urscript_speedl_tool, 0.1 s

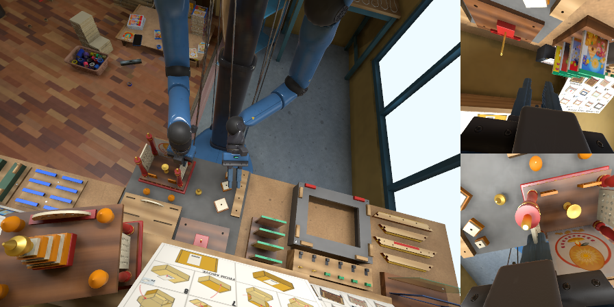R -81 868 391, 0 100 0, -97 0 25, 4. L 121 835 293, 3 50 -87, 100 0 4, 21. Base. Camera 1822, 11 89 45, 99 -13 0

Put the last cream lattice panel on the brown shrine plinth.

speedl(in_tool([0.009, -0.002, 0.007, 0.00, 0.00, 0.00]), a=5) # right
rq_move(255) # right
speedl(in_tool([0.000, 0.000, 0.000, 0.00, 0.00, 0.00]), a=5) # left
rq_move(200) # left
set_base([0.000, 0.000, 0.00])
